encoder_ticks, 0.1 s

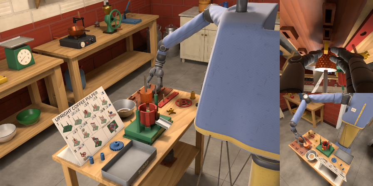R joints 86 61 -124 71 -38 43 -66, 757 -556 66, 4 60 -80, -100 5 -1, 23, tips 0 -23 177, 15 22 178, -15 22 178. Torso joints 801. Base. Camera -177 1094 1057, 47 -75 -47, -86 -50 -6
3021,2739,636,2861,1614,2539,1299,23,0,-23,177,15,22,178,-15,22,178,801,0,0,2048

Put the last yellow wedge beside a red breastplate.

3005,2733,641,2851,1626,2538,1300,14,0,-19,177,15,19,178,-15,18,178,801,0,0,2048
